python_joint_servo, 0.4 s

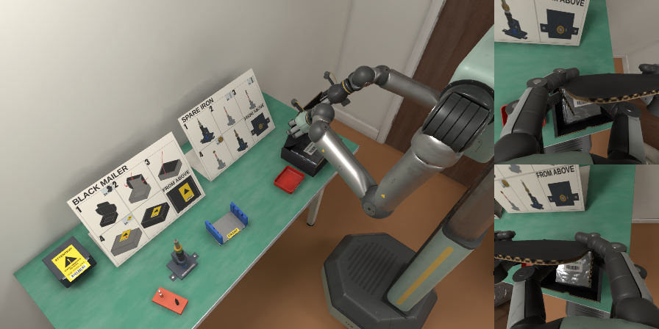R joints 7 8 -18 107 -39 -66 147, 569 -45 201, 55 30 -78, 17 -95 -25, 54, tips 0 -28 145, 23 7 146, 0 44 147, -23 36 148. L joints 5 9 -11 108 -49 -65 150, 567 86 200, 55 -29 -78, -17 -96 24, 55, tips 0 28 145, 23 -6 146, 0 -45 147, -23 -28 147. Torso joints 924. Base. Camera 33 997 1232, 41 -47 -78, -75 -66 0
right.servo_j([0.116, 0.136, -0.311, 1.864, -0.677, -1.155, 2.558])
right.gripper.move(0.054)
right.move_thumb(0.000, -0.028, 0.145)
right.move_index(0.023, 0.007, 0.146)
right.move_middle(0.000, 0.044, 0.147)
right.move_ring(-0.023, 0.036, 0.148)
left.servo_j([0.095, 0.150, -0.187, 1.888, -0.853, -1.140, 2.626])
left.gripper.move(0.055)
left.move_thumb(0.000, 0.028, 0.145)
left.move_index(0.023, -0.006, 0.146)
left.move_middle(0.000, -0.045, 0.147)
left.move_ring(-0.023, -0.028, 0.147)
torso.move(0.924)
base.move(0.000, 0.000, 0.000)

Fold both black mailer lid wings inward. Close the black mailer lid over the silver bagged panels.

right.servo_j([0.053, 0.252, -0.425, 1.912, -0.473, -0.997, 2.471])
right.move_index(0.023, 0.010, 0.147)
right.move_ring(-0.023, 0.032, 0.148)
left.servo_j([-0.005, 0.260, -0.277, 1.953, -0.619, -0.992, 2.505])
left.gripper.move(0.054)
left.move_thumb(0.000, 0.028, 0.144)
left.move_index(0.023, -0.004, 0.145)
left.move_middle(0.000, -0.044, 0.147)
left.move_ring(-0.023, -0.021, 0.146)
